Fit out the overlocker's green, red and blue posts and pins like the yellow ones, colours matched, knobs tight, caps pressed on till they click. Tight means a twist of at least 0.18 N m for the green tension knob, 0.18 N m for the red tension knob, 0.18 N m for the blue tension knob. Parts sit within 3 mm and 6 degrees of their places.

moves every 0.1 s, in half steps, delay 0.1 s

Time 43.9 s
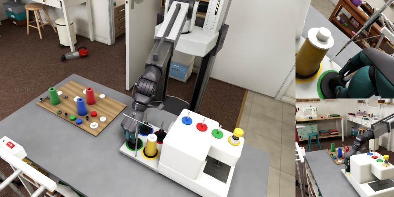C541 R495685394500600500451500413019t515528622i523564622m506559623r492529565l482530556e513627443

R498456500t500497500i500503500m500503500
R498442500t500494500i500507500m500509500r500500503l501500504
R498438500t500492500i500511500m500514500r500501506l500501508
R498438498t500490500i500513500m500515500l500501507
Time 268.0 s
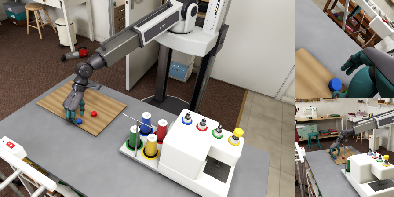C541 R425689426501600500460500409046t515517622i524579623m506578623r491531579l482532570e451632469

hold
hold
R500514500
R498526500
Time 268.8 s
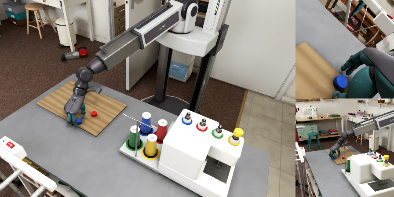C541 R425695426501600500460500409046t515517622i524579623m506578623r491531579l482532570e450637469

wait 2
Rt500503500i500497500m500497500
Rt500505500i500495500m500495500
Ri500495500
Rt500504500i500495500m500496500
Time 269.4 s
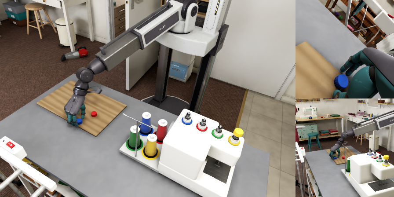C541 R425695426501600500460500409038t515521622i524574623m506574623r491531579l482532570e451637469

Rt500503500i500496500m500496500
Rt500503500i500496500m500496500
Rt500504500i500496500m500496500
Rt500504500i500496500m500496500
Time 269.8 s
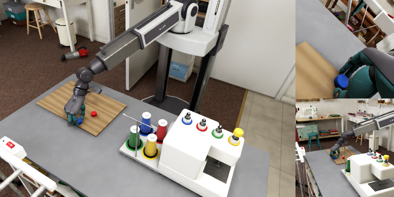C541 R425695426501600500459500409031t515524622i524570623m506570623r491531579l482532570e451637469

Rt500504500i500496500m500496500
Rt500504500i500496500m500496500
Rt500499500i500495500m500495500
Rt500503500i500499500m500499500
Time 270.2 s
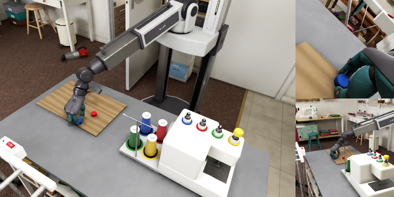C541 R425695426501600500459500409025t515526622i524565623m506565623r491531579l482532570e451637469

Rt500508498i499498500m500498499r500499497l500500499
Rt501514496i499497499m500497498r500499496l501499496
R498498500t501513496i499495499m500495498r500499496l502499496
R498492500t501513496i499492498m500492497r500499496l502500496
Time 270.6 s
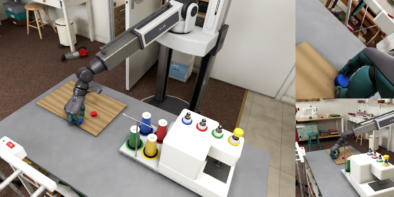C541 R425695426501600500460500409023t515528622i523566623m506566623r492530575l482531567e451637469

R500486498r500499496l502500496
R500482498r500499496l501499496
R500478500m499493498r500499496l501499496
R498474500r500499496l500499496
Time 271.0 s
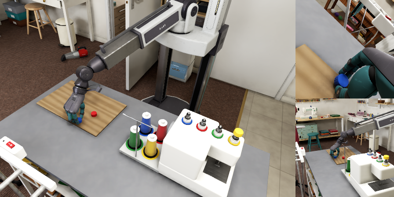C541 R425692426501600500459500409022t515528622i523565623m507565623r492529571l484530562e451634469

R498480500r500499496
Rr500499496l500500498
R500498500r500499496l500501498
hold
